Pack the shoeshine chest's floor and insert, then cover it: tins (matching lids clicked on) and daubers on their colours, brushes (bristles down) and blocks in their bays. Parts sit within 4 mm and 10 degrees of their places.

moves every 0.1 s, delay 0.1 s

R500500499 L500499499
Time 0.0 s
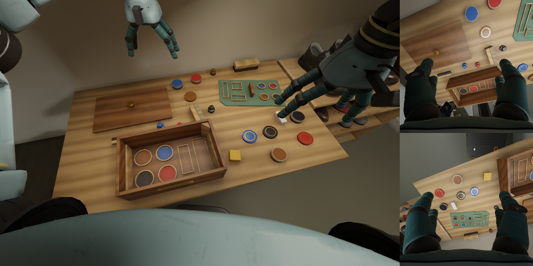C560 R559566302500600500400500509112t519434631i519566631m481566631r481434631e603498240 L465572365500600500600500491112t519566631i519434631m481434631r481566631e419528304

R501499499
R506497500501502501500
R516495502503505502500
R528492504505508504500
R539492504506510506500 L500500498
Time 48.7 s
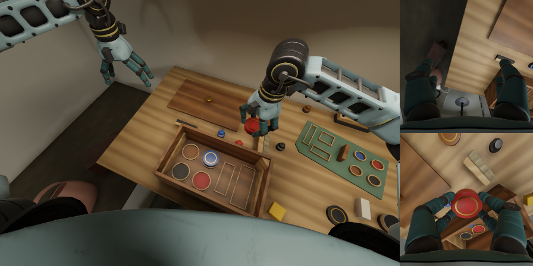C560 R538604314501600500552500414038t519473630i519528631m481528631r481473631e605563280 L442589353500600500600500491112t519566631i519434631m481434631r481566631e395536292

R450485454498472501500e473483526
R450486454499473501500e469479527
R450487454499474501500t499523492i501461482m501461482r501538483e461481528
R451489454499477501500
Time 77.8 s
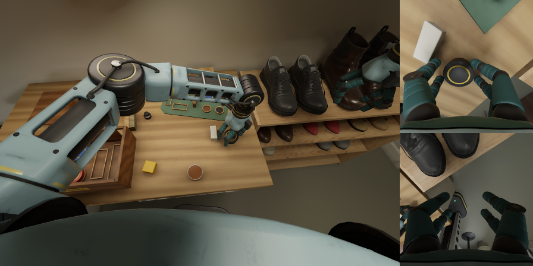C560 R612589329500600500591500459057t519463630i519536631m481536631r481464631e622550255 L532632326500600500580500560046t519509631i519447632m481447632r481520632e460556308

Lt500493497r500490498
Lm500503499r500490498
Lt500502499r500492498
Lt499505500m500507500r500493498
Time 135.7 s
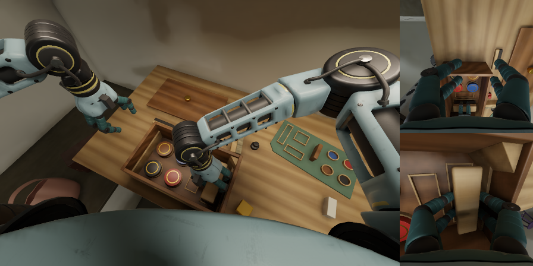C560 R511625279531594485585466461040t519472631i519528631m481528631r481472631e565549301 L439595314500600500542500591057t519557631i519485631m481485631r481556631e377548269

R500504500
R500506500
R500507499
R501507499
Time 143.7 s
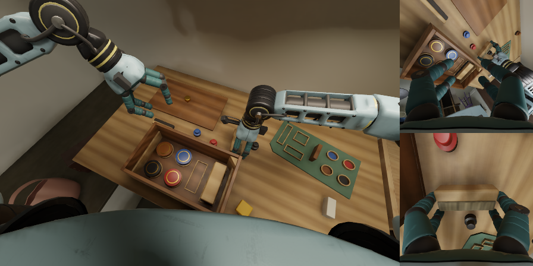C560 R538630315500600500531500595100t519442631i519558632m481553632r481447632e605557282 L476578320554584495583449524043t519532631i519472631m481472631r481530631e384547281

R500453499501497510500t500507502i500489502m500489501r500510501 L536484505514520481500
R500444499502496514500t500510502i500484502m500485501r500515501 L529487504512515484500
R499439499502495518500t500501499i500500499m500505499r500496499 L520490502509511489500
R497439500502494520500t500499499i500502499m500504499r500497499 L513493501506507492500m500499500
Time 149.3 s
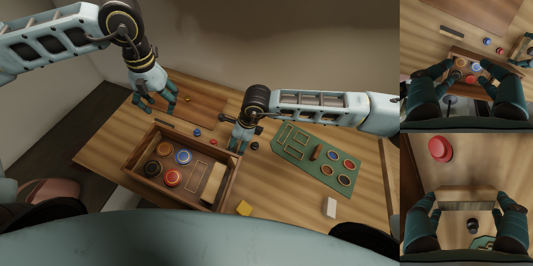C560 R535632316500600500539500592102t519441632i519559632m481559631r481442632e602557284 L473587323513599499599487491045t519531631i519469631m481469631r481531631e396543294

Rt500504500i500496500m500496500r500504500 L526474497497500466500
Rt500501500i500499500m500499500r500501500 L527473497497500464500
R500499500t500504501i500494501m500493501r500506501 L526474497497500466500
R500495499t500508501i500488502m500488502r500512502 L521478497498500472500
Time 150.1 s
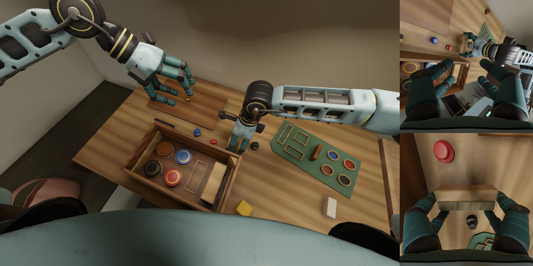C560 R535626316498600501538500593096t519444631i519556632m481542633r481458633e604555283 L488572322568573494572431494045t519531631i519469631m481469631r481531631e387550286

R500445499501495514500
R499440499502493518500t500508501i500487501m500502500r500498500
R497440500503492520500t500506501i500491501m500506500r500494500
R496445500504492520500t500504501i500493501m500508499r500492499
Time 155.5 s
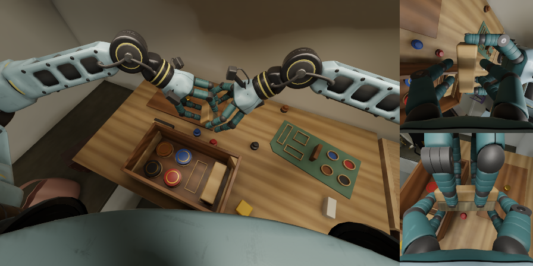C560 R510591320430571506509500600098t519444631i519557631m481551632r481449632e613555274 L503587321569572495572431494043t519530631i519470631m481470631r481530631e395554294

Rt500509501i500486502m500492501r500508501 L500500499t500488500i500512500m500512500r500488500
Rt500510501i500485502m500491501r500509501 Lt500498500i500503500m500503500r500497500
Rt500509501i500486502 Lt500496498i500506498m500505498r500495498
Rt500506501i500489502m500499500r500501500 Lt500493497i500511496m500511496r500490496
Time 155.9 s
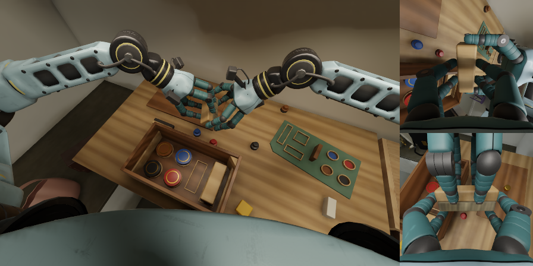C560 R510591320430571506509500600096t518445631i519557631m481544633r481456633e613555274 L503587321569572495572431494030t519523632i519477631m481477631r481523631e395554294

Rt500504501i500491502m500504500r500496500 Lt500492497i500512496m500512496r500488496
Rt500503501i500493501m500506499r500494499 L500500498
Ri500494501m500506499r500493499
Rt500503501i500495501m500505499
Rr500496500
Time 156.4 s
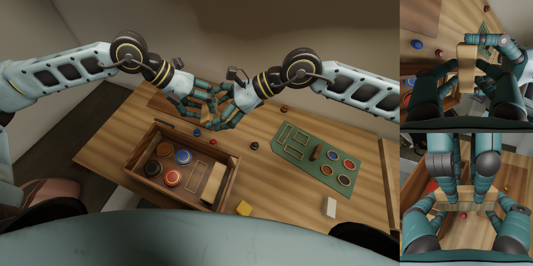C560 R510591320430571506509500600097t518443631i519557631m481548632r481452632e613555274 L503587321569572495572431494027t519522630i519478631m481478630r481522630e395555294

Rt500505501i500493501m500501500r500500501
Rt500508501i500489502m500495501r500505501
Rt500511501i500484502m500490501r500511501
Rt500512501i500483502m500490500r500511500
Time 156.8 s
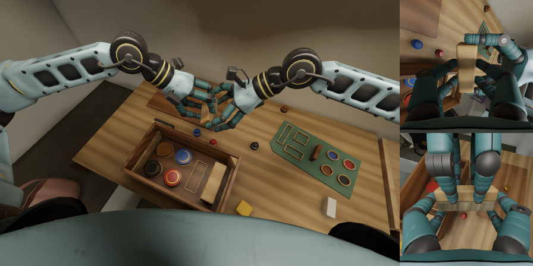C560 R510591320430571506509500600097t518444631i519557631m481548632r481452633e613555274 L503587321569572495572431494027t519522630i519478631m481478630r481522630e395555294

Rt500510501i500485502m500494500r500506500
R500499499t500506501i500490502m500501500r500499500
Rt500502500i500497500
R501498499t500499500i500501500m500504500r500496500
Rt500497500i500503500m500505500r500495500
Rt500495500i500505500m500507500r500493500
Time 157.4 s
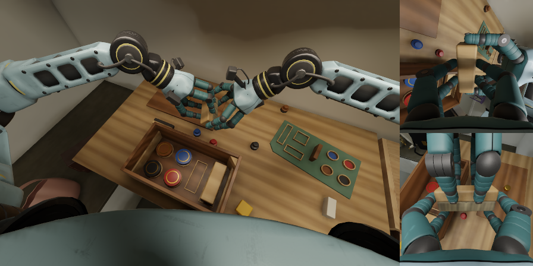C560 R511591320430571506509500600099t518443630i519558631m481544633r481457633e613555273 L504587321569572495572431494027t519522630i519478631m481478630r481522630e395555294

Rt500492501i500508501m500515500r500485500
R500499499t500496500i500503500m500515499r500485499
R503496499t500499500r500488498
R507492498t500502500m500506498r500493498
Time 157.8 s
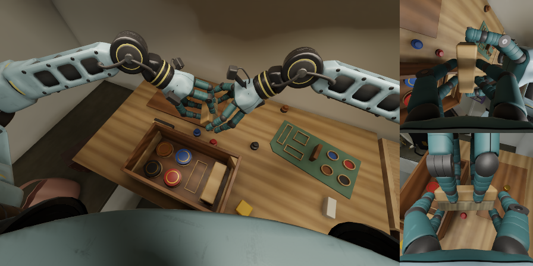C560 R511591320430571506509500600112t518436631i519564631m481556633r481445633e613555273 L503587320569572495572431494027t519522630i519478631m481478630r481522630e395555294

R515484497m500503499
R523477497
R528471496m500501500
R529471496500500499500m500501500
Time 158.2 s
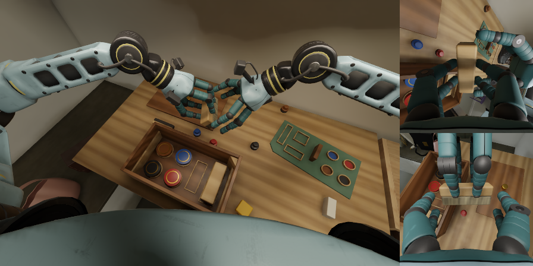C560 R517585319430571507509499600109t518437631i519563631m481562631r481438631e616553268 L503587320569572495572431494027t519522630i519478631m481478630r481522630e395555294

R525480497499500497500 L499500494500501501500
R521492498499500493500 L497502487501502504500
R523503498498500486500 L495504475503504509500
R531509497498500479500 L493506464505507516500
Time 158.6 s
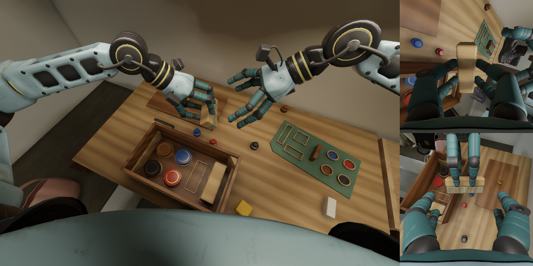C560 R524579319432573506509500600109t518437631i519563631m481563631r481438631e618551265 L503588319568573494573432493027t519522630i519478631m481478630r481522630e395554294

R543513495498500471500e499493502 L492508453508511524500e515479513
R551515495498500466500e498485503 L491509446509514531500e526472521
R553516495497500465500 L491511446508515533500
R550515495497500466500 L491513449507515531500
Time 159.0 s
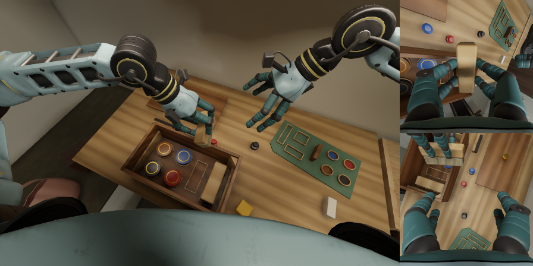C560 R541584317461592504509500600109t518437631i519563631m481563631r481438631e618546265 L500591302543590495587457477027t519522630i519478631m481478630r481522630e402546300

R542513496497500471500 L492515457505513526500
R534510497498500476500 L492516464503511521500
R523507497499500483500 L494517474501507515500
R514505498499500488500 L496518483500505509500
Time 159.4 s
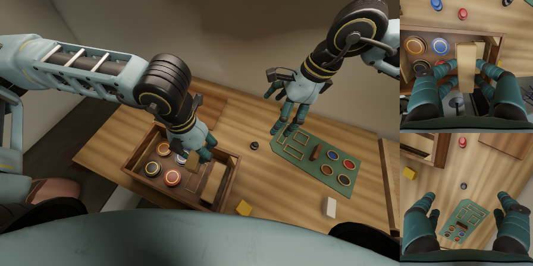C560 R556589316492600501509500600109t518437631i519563631m481563631r481438631e617544266 L496597288513599497591487461027t519522630i519478631m481478630r481522630e415541306

R507503498 L498516491
L499513495500501502500
L499508498
hold
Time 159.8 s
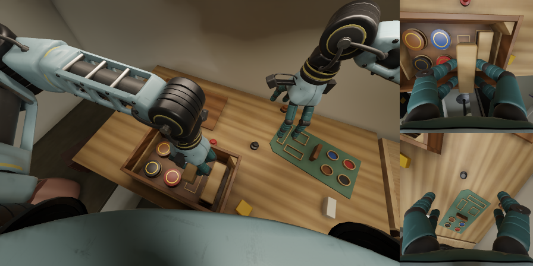C560 R559590316500600500509500600109t518437631i519563631m481563631r481438631e617544267 L495602285507600496591492459027t519522630i519478631m481478630r481522630e418542307

R499499499
hold
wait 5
R499500499 L499502499501500499500
L498505499
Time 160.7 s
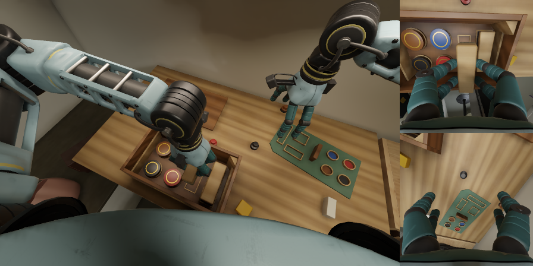C560 R559590316500600500509500600109t518437631i519563631m481563631r481438631e617544267 L495603285507600497591492459027t519522630i519478631m481478630r481522630e418543308

L498513499501500499500
L498521499501500499500
R499499499 L499529499
L500534499
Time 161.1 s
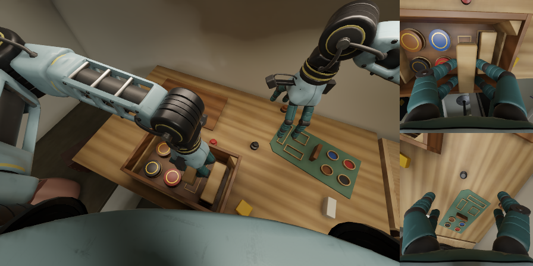C560 R559590316500600500509500600109t518437631i519563631m481563631r481438631e617544267 L495608285508600498591492459027t519522630i519478631m481478630r481522630e418546308

L499535499
L499533499
L499526499e502509501
L500518499e502505501
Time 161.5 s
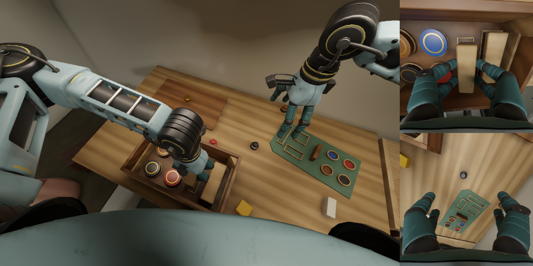C560 R559590316500600500509500600109t518437631i519563631m481563631r481438631e617544267 L495620285508600498591492459027t519522630i519478631m481478630r481522630e419552308

L500509499e503503500
hold
hold
hold
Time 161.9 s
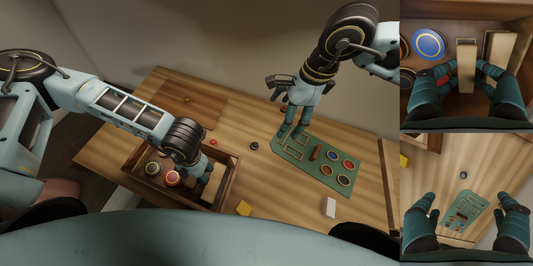C560 R559590316500600500509500600109t518437631i519563631m481563631r481438631e617545267 L495624285508600498591492459027t519522630i519478631m481478630r481522630e420553308

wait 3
L499502500
L498504500
L498506500
L499507500
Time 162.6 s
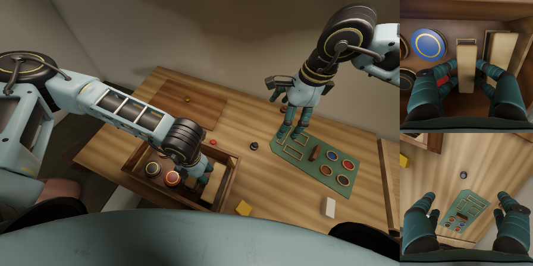C560 R559591316500600500509500600109t518437631i519563631m481563631r481438631e617545267 L495626285508600498591492459027t519522630i519478631m481478630r481522630e419554308

L499507500
L500506499
hold
hold
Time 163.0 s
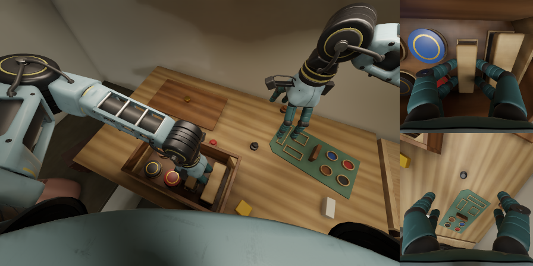C560 R559591316500600500509500600109t518437631i519563631m481563631r481438631e617545267 L495628285508600498591492459027t519522630i519478631m481478630r481522630e420555308

L499500499
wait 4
Lt500497499i500506498m500505498r500494498
L499499499t500499500i500499500m500501500r500501500
Lt500502500i500498500m500498500r500502500
L499498499t500504500i500496500m500496500r500504500
L499494499
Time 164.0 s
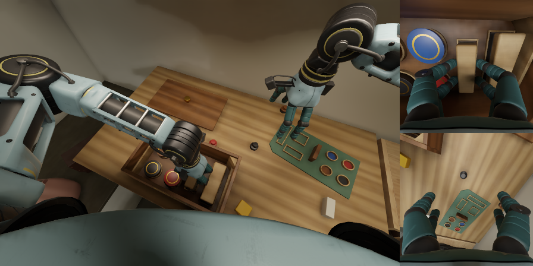C560 R559591316500600500509500600109t518437631i519563631m481563631r481438631e617545267 L495628285508600498591492459032t519524631i519476631m481476631r481524631e419555308

L499487499i500498500m500498500r500502500
L500475499
L500465500
L500460499i500499500m500499500
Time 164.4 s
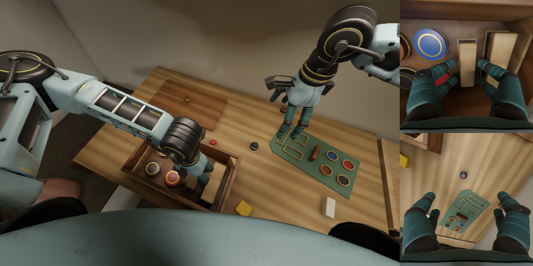C560 R559591316500600500509500600109t518437631i519563631m481563631r481438631e617545267 L495621285509600498591491459036t519526631i519474631m481474630r481526631e419552308

L499461499t500501500r500501500
L499469499
L499479499i500499500
L499489499
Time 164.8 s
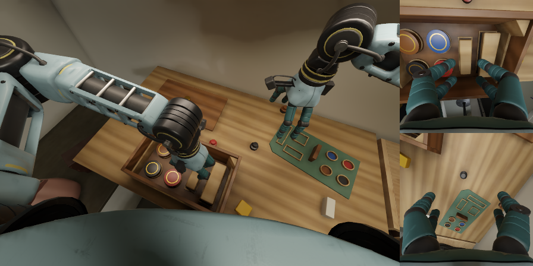C560 R559591316500600500509500600109t518437631i519563631m481563631r481438631e617545267 L495609285509600498591491459038t519527631i519473631m481473630r481527631e417546307

Lm500499500
hold
L500499499
hold
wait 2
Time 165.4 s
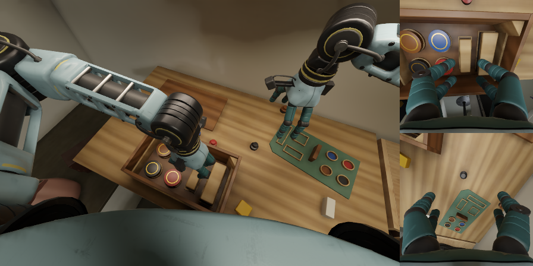C560 R559591316500600500509500600109t518437631i519563631m481563631r481438631e617545267 L495608285508600498591492459038t519527631i519473631m481473631r481527631e417546307

R499505498501502500500t500507500i500493500m500494500r500506500 L498496503500500501500
R498511496501505500500t500513500i500487500m500488500r500512500 L496492508500500502500
R497523494500511500500t500512500i500487500 L492484518501500503500
R496533493500518500500t500512500i500488500m500489500r500511500 L489477525501500504500
R494544492500527500500t500512500i500488500m500489500r500511500 L488474528502500505500
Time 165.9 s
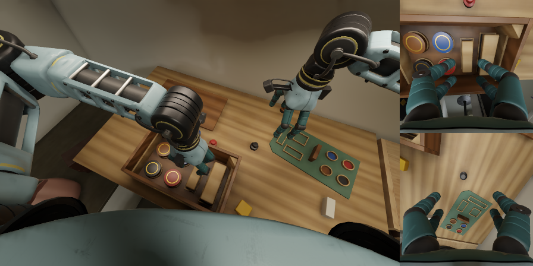C560 R558596315500600500517500599085t518450631i519551631m481552631r481449631e617547267 L493605289506600498591494459038t519527631i519473631m481473630r481527631e415543307

R493551490500534500500t500512500i500488500m500489500r500511500 L489476526501500505500
R493552489500535500500t500512500i500488500m500489500r500511500 L492482520501500504500
R494550490501532500500t500512500i500488500m500489500r500511500 L494488513
R495543492501524500500t500512500i500488500m500489500r500511500 L497493506
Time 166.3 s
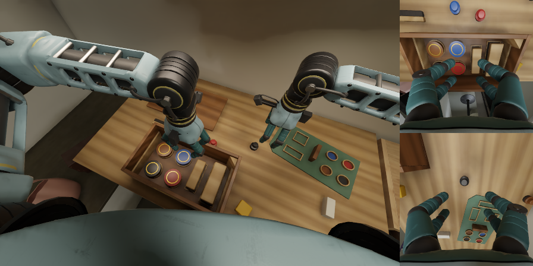C560 R556611312500600500549500587060t518463631i519539631m481541631r481459631e617552267 L490597297501600499591499458038t519527631i519473631m481473630r481527631e414540305

R497536493501516500500t500510500i500488500m500488500r500512500 L498497502
R498526496501509500500t500505500i500495500m500488500r500511500
R499517498t500503500i500495500m500494500r500506500
R499509499i500499500r500502500
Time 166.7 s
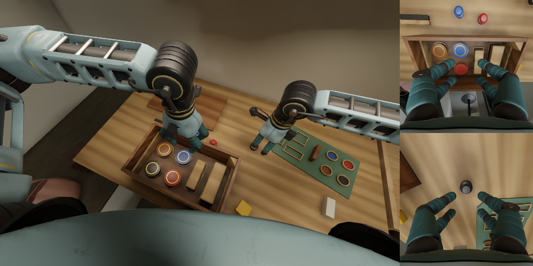C560 R555626310500600500568499573035t518475631i519527631m481527632r481474632e617557267 L490596299500600500591499459038t519527631i519473631m481473630r481527631e413540305

Rt500506499i500491498m500493498r500508498
Rt500501500i500499500m500498499r500502499
Ri500499500m500498500r500501500
hold
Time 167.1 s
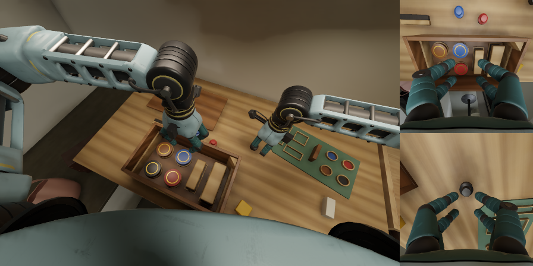C560 R555627310500600501569499573027t518479631i519522630m481522631r481478631e617558267 L490596299500600500591500459038t519527631i519473631m481473630r481527631e413540305

hold
R500502499
R501505499499499500500
R500509499
R500511499
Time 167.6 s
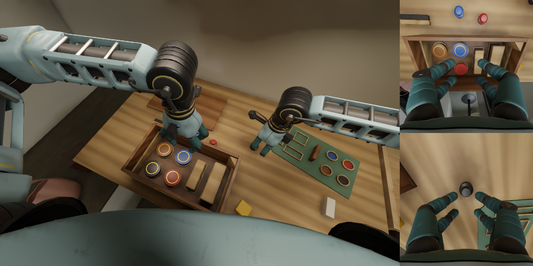C560 R555629310500600500568500573029t518477631i519523631m481523631r481477631e616558267 L490596299500600500591500459038t519527631i519473631m481473631r481527631e413540305

R499511499
R500509499
R500506499
hold
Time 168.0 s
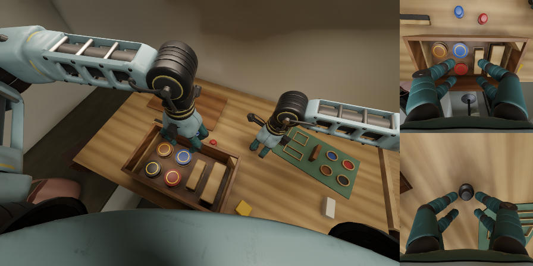C560 R555632310500600500568500573029t518477631i519523631m481523631r481477631e616559268 L490596299500600500591500459038t519527631i519473631m481473630r481527631e413540305

hold
hold
R499499499
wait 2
R499500499t500505500i500496500m500494500r500505500
hold
Rt500505500i500495500m500494500r500505500
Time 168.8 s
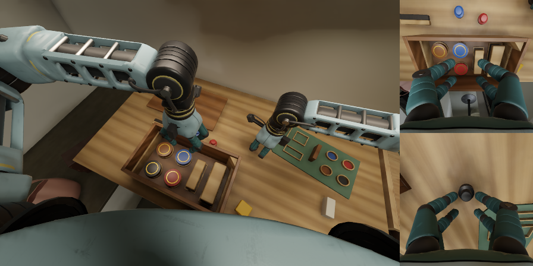C560 R555633310500600500568500573028t518478631i519522631m481522631r481477631e616560268 L490596299500600500591500459038t519527631i519473631m481473630r481527631e413540305

R500500499t500505500i500496500m500495500r500505500
Ri500496500r500505500
R500499499t500501500i500499500r500501500
R499495499t500503499i500494498m500494498r500505498
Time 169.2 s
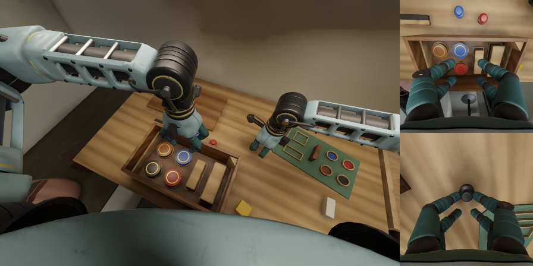C560 R555633310500600500568500573018t518484631i519518631m481515631r481484631e616560268 L490596299500600500591500459038t519527631i519473631m481473631r481527631e413540305

R499489499t500506497i500489496m500490496r500509496e501494501
R500480499t500508497i500487495m500488495r500512495e502490500 Le501497499
R501473499t500508497
R506472496500501500500t500508497i500487496
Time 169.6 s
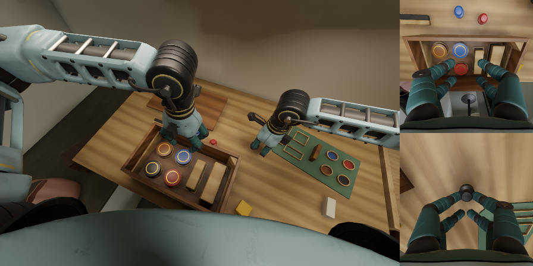C560 R555628310500600500568500573015t518485631i519516630m481506628r481492628e617556267 L490595299500600499591500459038t519527631i519473631m481473630r481527631e413538305

R514476492
R528482486500502500500
R540485481500503500500
R551489475500504500500
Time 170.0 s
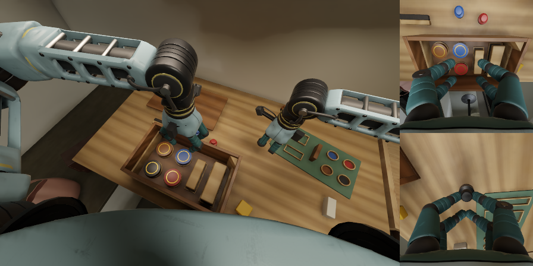C560 R560620308500600500569500573015t518485630i519516631m481506628r481493628e620554262 L490595299500600499591499459038t519527631i519473631m481473630r481527631e413538305

R558492472499505500500
R561495470499505500500
R562496470499505499500
R562496470499506499500
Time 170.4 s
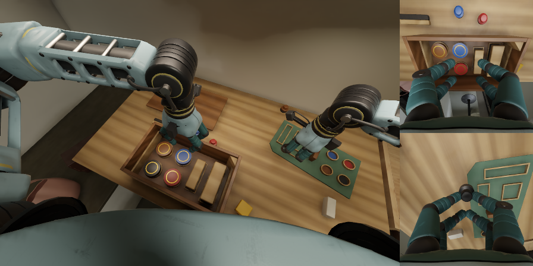C560 R581617298499600500573501568015t518485630i519516631m481506628r481493628e626551233 L489595299500600499591499459038t519527631i519473631m481473630r481527631e413538305

R562496470500506499500e495495439
R562497470500506499500e492497443
R561498470500505499500e488499450
R558501472499505499500e488499460
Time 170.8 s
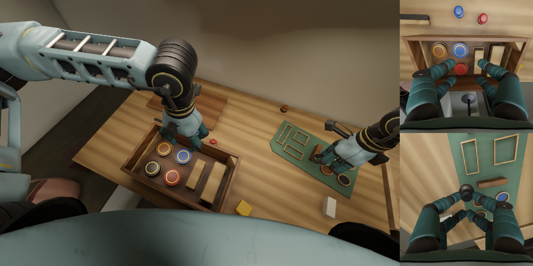C560 R600616289499600500577500564015t518485630i519516631m481506628r481493628e625549217 L489595300500600499591499459038t519527631i519473631m481473630r481527631e413538305

R553503474499504499500e489499469
R544507479
R534511484500502499500
R521517490
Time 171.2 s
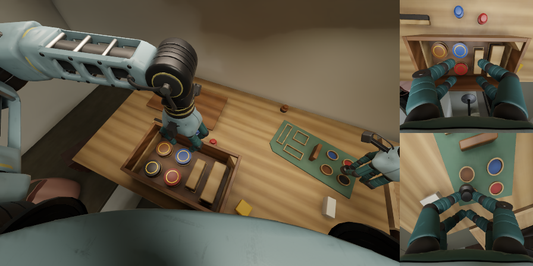C560 R620617279499600500580501560015t518485630i519516631m481506628r481493628e620549204 L489595300500600500591500459038t519527631i519473631m481473630r481527631e413538305

R510521494
R503520497
R500516498
hold
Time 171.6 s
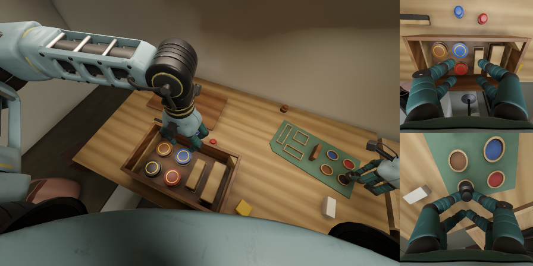C560 R624624277499600500581501559015t518485630i519516631m481506628r481493628e620548204 L489595300500600500591500459038t519527631i519473631m481473631r481527631e413538305

R499503499
hold
hold
hold
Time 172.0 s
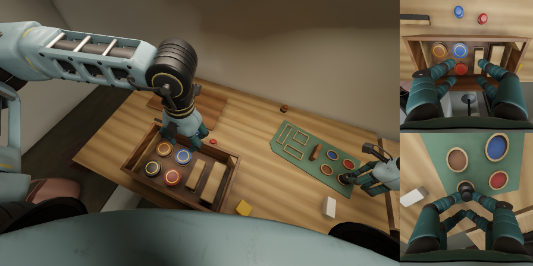C560 R625626277500600500581500559015t518485630i519516631m481506628r481493628e620548204 L489595300500600500591500459038t519527631i519473631m481473630r481527631e413538305

R498503499500500499500
R498507498501501499500
R498510497
R499510498
R499509499500500499500
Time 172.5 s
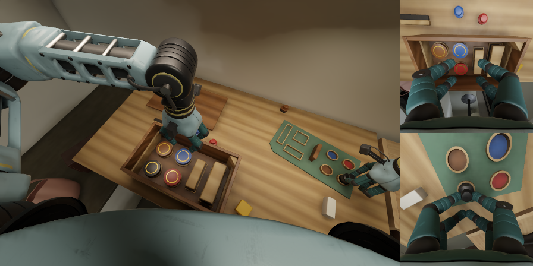C560 R624629277501600501581499558015t518485630i519516631m481506628r481493628e620548204 L489595300500600500591500459038t519527631i519473631m481473630r481527631e413538305

R499507500
R499504499
Ri500487494
hold
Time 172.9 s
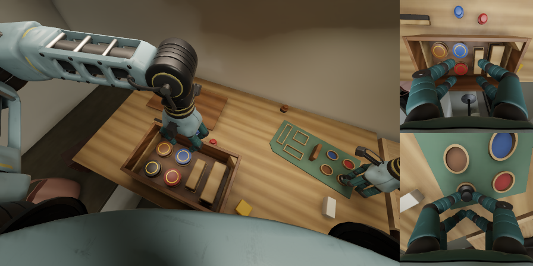C560 R624631277501600501581499558014t518486630i519516631m481506628r481493628e621548205 L489595300500600500591500459038t519527631i519473631m481473631r481527631e413538305

hold
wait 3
Rt500504499i500493498m500498499r500502499 L496501504t500513500i500487500m500487500r500513500
R499499499t500499500i500499500m500501500r500501500 L492503511t500525500i500475500m500475500r500525500
Rt500498500i500502500m500502500r500498500 L484506523t500531500i500467500m500467500r500533500
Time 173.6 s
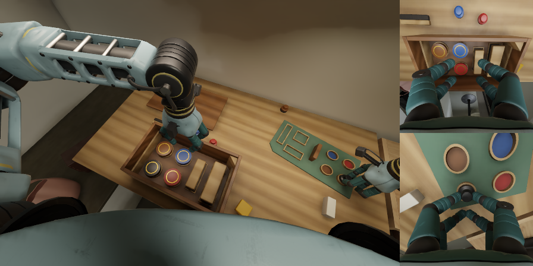C560 R624631277501600501581499558015t518486630i519517630m481506628r481493628e621548205 L489595300500600500591500459050t519534631i519467631m481467631r481532631e412539305

R499498499t500496500i500504500m500504500r500496500 L476508534t500523500m500475500r500525500
R499494499t500494500i500506500m500510501r500491501 L470511544
R499487499t500493500i500507500m500512502r500490502e499504496 L466512549501500501500
R498478500t500497500i500502500m500510502r500491502 L467514548
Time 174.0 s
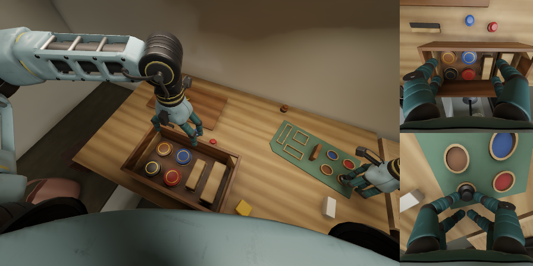C560 R624630277501600501581499558023t518481630i519520631m481510628r481489628e620548205 L483598311500600499591499459105t518561631i519440631m481440631r481560631e406541302

R495473501t500499501m500507502r500493502 L470514544
R487472505 L474516538501501500500
R476474509m500503501 L476517535
R461476516 L479520531
